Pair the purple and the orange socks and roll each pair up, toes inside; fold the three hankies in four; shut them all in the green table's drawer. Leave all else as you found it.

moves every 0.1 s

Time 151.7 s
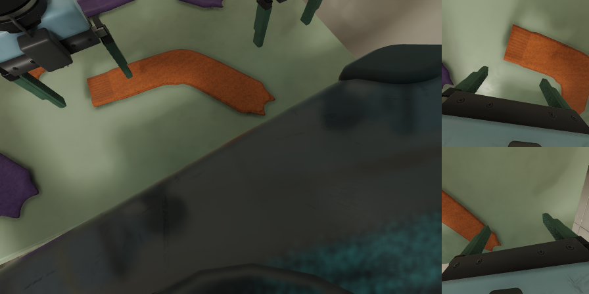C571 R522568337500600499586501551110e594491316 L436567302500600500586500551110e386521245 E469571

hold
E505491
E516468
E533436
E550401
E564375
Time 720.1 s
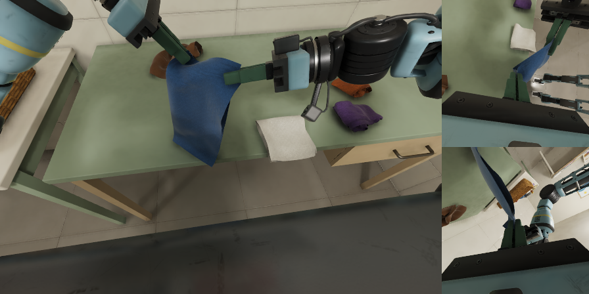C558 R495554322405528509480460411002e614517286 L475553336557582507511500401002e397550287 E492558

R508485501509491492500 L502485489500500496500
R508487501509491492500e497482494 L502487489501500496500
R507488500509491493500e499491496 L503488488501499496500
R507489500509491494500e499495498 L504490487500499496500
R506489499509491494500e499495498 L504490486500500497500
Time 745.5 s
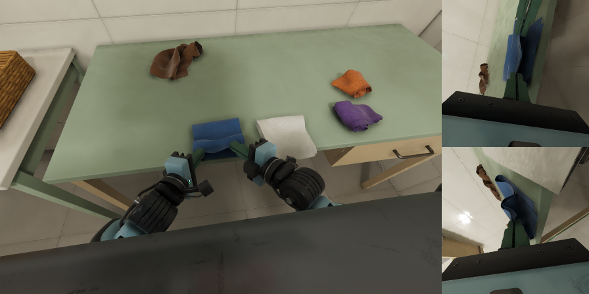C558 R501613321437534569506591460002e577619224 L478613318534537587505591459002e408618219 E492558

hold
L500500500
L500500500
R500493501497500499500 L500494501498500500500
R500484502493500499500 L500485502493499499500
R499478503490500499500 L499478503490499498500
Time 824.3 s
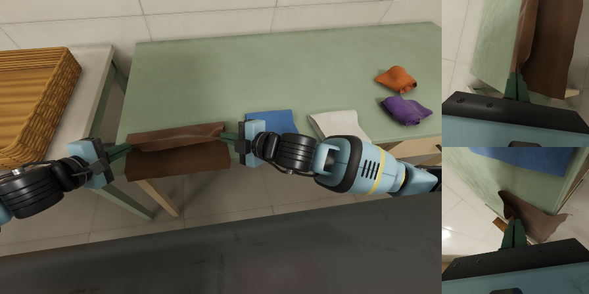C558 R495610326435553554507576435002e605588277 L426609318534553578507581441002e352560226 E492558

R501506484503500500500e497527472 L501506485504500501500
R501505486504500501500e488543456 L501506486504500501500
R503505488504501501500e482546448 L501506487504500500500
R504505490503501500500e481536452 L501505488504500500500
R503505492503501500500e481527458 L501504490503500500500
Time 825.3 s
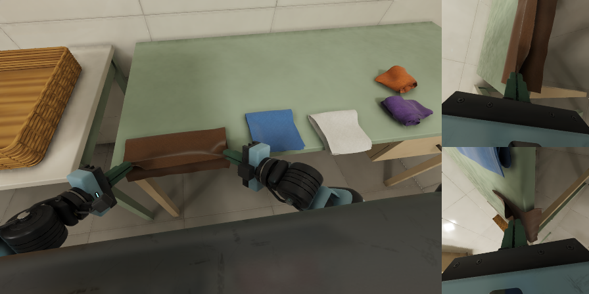C558 R496615315434547559507581442002e590614239 L428613307533544583506587451002e352563217 E492558

hold
hold
hold
hold
hold
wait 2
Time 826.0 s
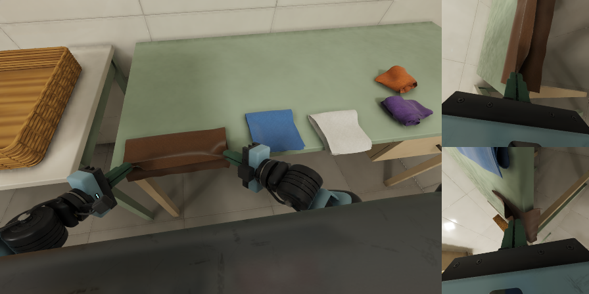C558 R496616315434547559507582443002e590615238 L428614307533544583506587451002e352563217 E492558

L499500500500500501510
L499499500500500501508
hold
hold
L500500500500500500511
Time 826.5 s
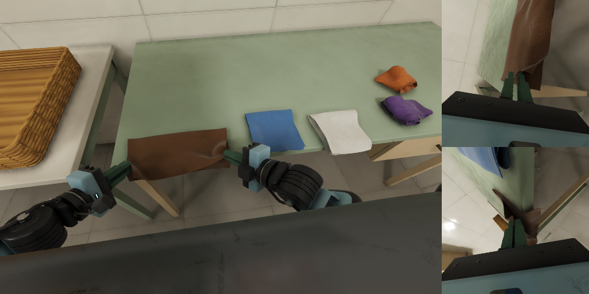C558 R496615315434547559507582443002e590615238 L427613307533545583505587451010e352563217 E492558

L500499500
L500498499500500500506
L499498498
L497498496
L496497494
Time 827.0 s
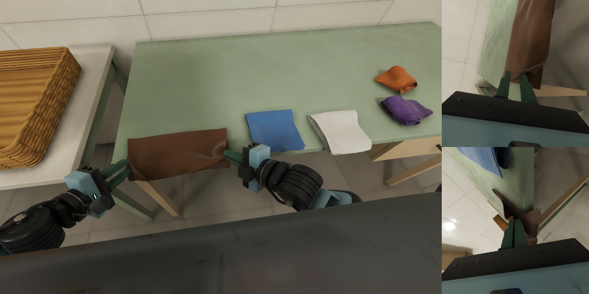C558 R496616315434547559507582443002e590615238 L427613306533545583505587451021e351561216 E492558

L494496492500500499503
L492495491
L493496491
hold
hold
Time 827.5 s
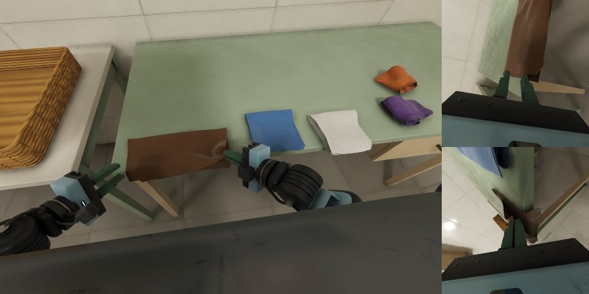C558 R496615315434547559507582443002e590615238 L424611302533544583506587451024e350556212 E492558

hold
L500493501494500500500
L501486501489499499503
L504484501486499498500
L506486501486499498500
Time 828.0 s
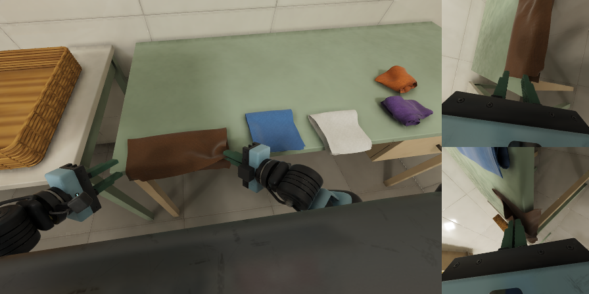C558 R496615315434547559507582443002e590615238 L424606302533554577508580440027e349553214 E492558

L507486503485500498500
L509488504485500498503
L511489508486498499500
L513489512487497501500
L516489517487498502500e510509544
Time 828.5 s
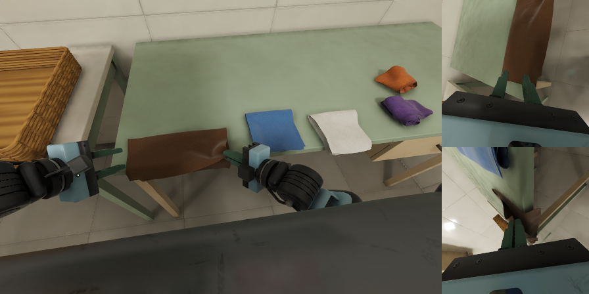C558 R496616315434547559507582443002e590615238 L430599306532572562511562422030e351555226 E492558

L519490521487498502504
L522492523487497502500
L523495523487497502500
L523498523488498502500
L524501523489499502503
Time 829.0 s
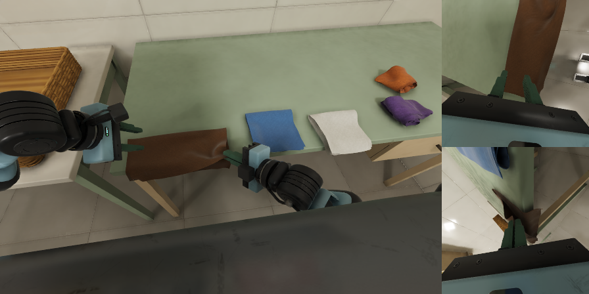C558 R496616315434547559507582443002e590615238 L441596318527586544512542410034e362559253 E492558

L526502523490499502500
L528502523491498502500
L529503522491498502500
L530504521491499502503
L532504518491499502500e537497532
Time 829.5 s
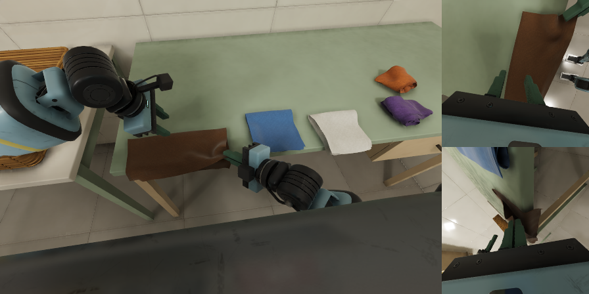C558 R496616315434547559507582443002e590615238 L456598330523593528513526404040e380560274 E492558

L534504515491499502500e539495530
L537506512491499501500e540498526
L538509510492500500500e540501522
L540514509492500500500
L541517509493500500500
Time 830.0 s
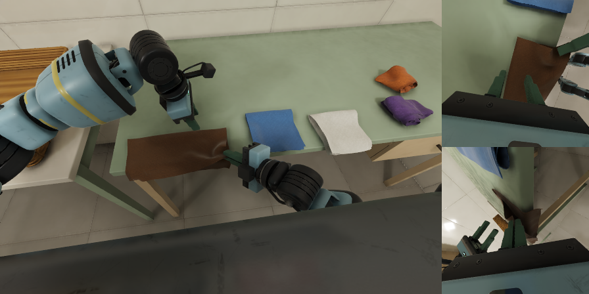C558 R496615315434547559507582443002e590615238 L476602336521597512514510401040e401559287 E492558

L543521509493500499500
L540521508493500499500
L526514505
hold
hold
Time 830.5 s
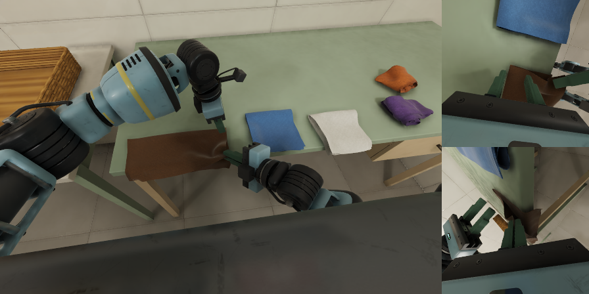C558 R496615315434547559507582443002e590615238 L492610340522598503514500401040e419562291 E492558

hold
hold
hold
L500506500500499501500
L500511499499499502500
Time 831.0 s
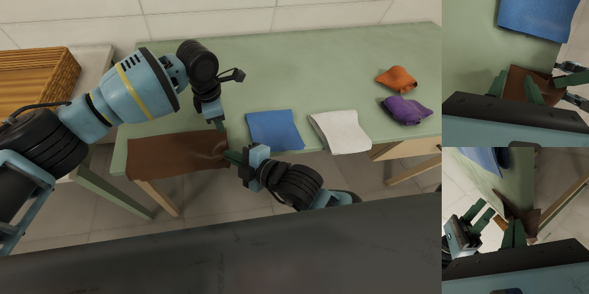C558 R496615315434547559507582443002e590615238 L491610340521598504514501401040e419563291 E492558

L501512499499500502500
L501511500499500502500
L501510499
L500509499500500501500
L500507500500500501500
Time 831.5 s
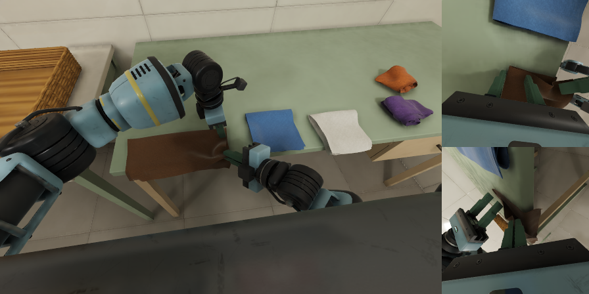C558 R496615315434547559507582443002e590615238 L492616339519598502515500401040e421565291 E492558

L500506501500500501500
L500503500500500501500
hold
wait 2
L500500500
L500501500
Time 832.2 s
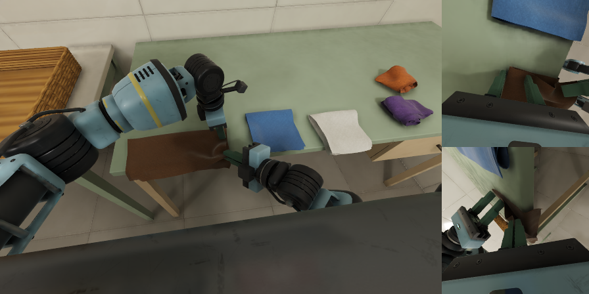C558 R496615315434547559507582443002e590615238 L492618339517598502515500401040e422565291 E492558

L500502500
L500503500
hold
L501502500
L501502500500500500495
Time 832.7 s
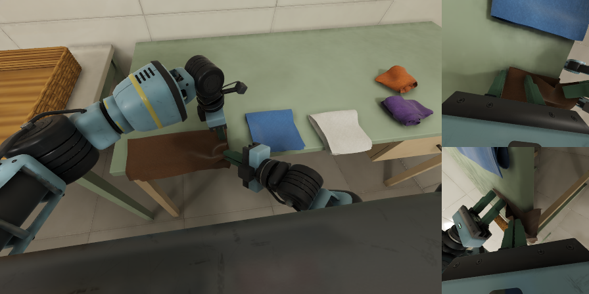C558 R496615315434547559507582443002e590615238 L492619339517598502515500401040e422566290 E492558

L501502500
L500503500
hold
R500500500 L500502500
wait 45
L500502499500500500494
hold
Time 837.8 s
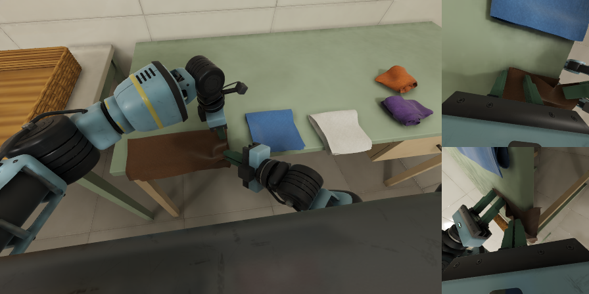C558 R496615315434547559507582443002e590615238 L492619339517598502515500401030e422566290 E492558

L500502498500500500494
L500502497
L500502496500500500494
L501502496
L500503496500500500495
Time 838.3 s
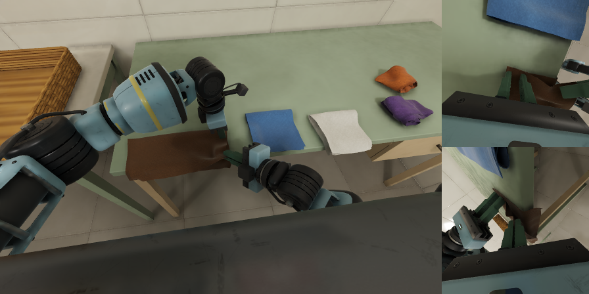C558 R496615315434547559507582443002e590615238 L492619338517598502514500401018e422566290 E492558

L500502496
L500502496500500500493
L500503496500500500493
L500503497500500500495
hold
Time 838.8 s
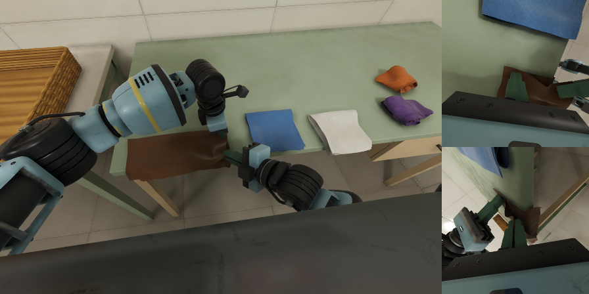C558 R496615315434547559507582443002e590615238 L493619336517598503514500401000e421567290 E492558

hold
hold
L500502499
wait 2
L499497500499500500510
L499494501497500501512
L499493502497500501500
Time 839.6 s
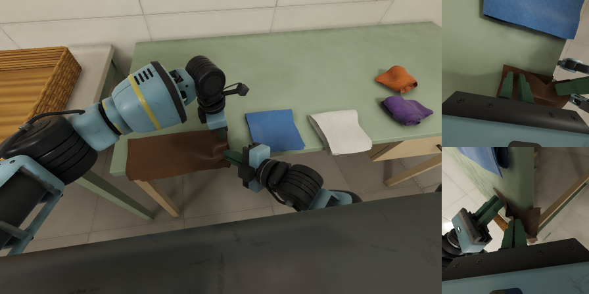C558 R496615315434547559507582443002e590615238 L492617336517599500514498401012e421566290 E492558

L499495502497500501509
L499497502497500501500
L499499503497500500510
L499500504497500500500
L499500505497500501509
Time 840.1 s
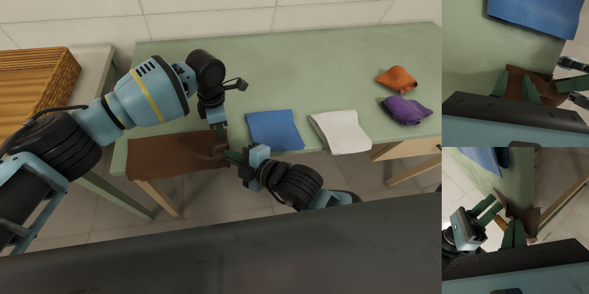C558 R496615315434547559507582443002e590615238 L492616338516599495514492401038e424564291 E492558

L500500503497500501500
L500501502497500500500
L500502501498500500500
L500503501499500501500
L500504500
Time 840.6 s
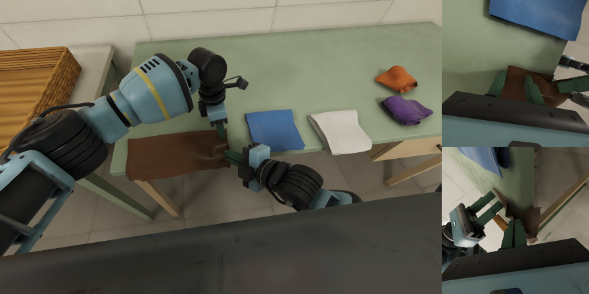C558 R496615315434547559507582443002e590615238 L492617339515599491514489402040e427564292 E492558

L500505500500500501500
L500504500500500501500
hold
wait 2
L500501500
L500502499
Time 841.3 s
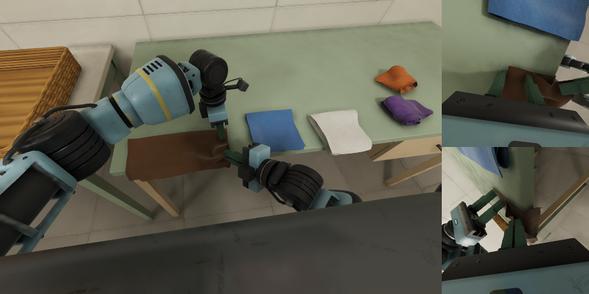C558 R496615315434547559507582443002e590615238 L492618339514599491515489402040e428564291 E492558

L500504499
L500504500
hold
hold
L500504499499500500496
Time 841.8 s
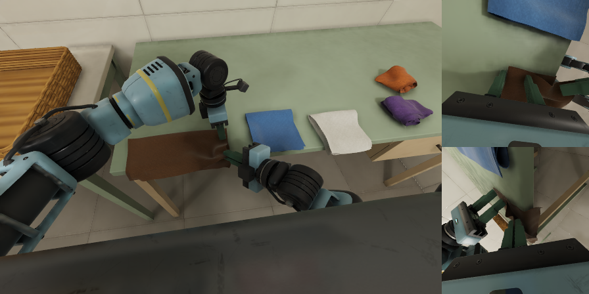C558 R496615315434547559507582443002e590615238 L492619339513599492515490402040e428564292 E492558

hold
hold
L501503499
L501503499499500500495
hold
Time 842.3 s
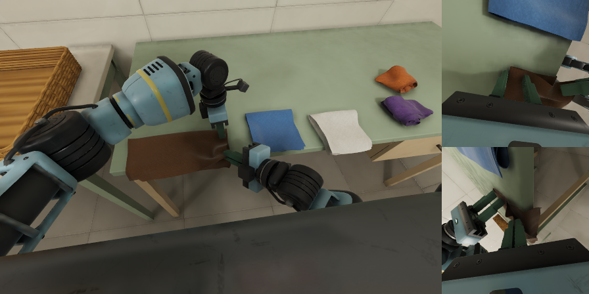C558 R496615315434547559507582443002e590615238 L492619339513599492515490402031e428564291 E492558

hold
hold
L501503498499500499495
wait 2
L501504498
L501504498499500500495
